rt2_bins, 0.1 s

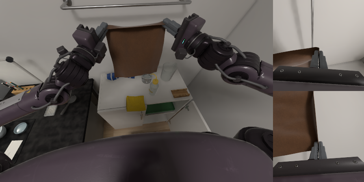R 513 -168 886, 85 51 13, -15 0 99, 2. L 513 66 883, 87 -44 22, -24 0 97, 2. Base. Camera 124 -9 1039, 54 -6 -84, -11 -99 0

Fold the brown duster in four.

0 128 128 128 128 128 128 250 128 128 128 128 128 128 255 128 128 128
